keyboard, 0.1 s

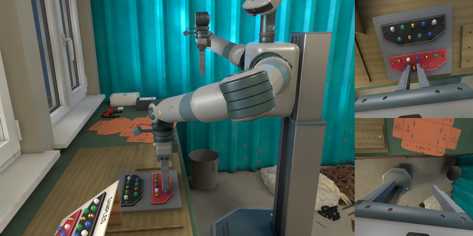R 127 201 1496, 0 100 0, 10 0 99, 128. L -52 493 838, 0 100 0, -7 0 100, 20. Base. Camera 537, -1 29 96, 100 3 0

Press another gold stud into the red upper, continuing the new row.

L> r5
